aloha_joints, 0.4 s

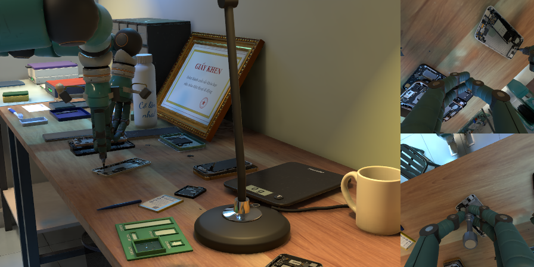R joints 113 53 -86 102 93 -78 1, 499 -89 65, 0 0 -100, 30 95 0, 4, tips 0 -11 144, 12 10 146, -12 11 146. L joints 102 33 -65 59 -84 96 -90, 564 47 53, -28 -13 -95, -70 -65 29, 0, tips 0 5 145, 12 -3 147, -12 -5 146. Torso joints 383. Base. Camera 172 -1256 391, 43 87 -25, 90 -45 -2
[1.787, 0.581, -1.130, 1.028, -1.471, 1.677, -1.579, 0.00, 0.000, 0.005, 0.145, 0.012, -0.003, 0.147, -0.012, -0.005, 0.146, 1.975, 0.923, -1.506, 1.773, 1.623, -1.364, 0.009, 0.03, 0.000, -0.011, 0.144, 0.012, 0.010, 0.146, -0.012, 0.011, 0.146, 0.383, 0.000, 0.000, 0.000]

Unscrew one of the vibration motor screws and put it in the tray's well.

[1.788, 0.581, -1.130, 1.027, -1.471, 1.677, -1.580, 0.00, 0.000, 0.003, 0.144, 0.012, -0.001, 0.146, -0.012, -0.004, 0.145, 1.973, 0.922, -1.508, 1.771, 1.622, -1.362, 0.008, 0.00, 0.000, 0.009, 0.134, 0.012, -0.006, 0.138, -0.012, -0.008, 0.137, 0.383, 0.000, 0.000, 0.000]
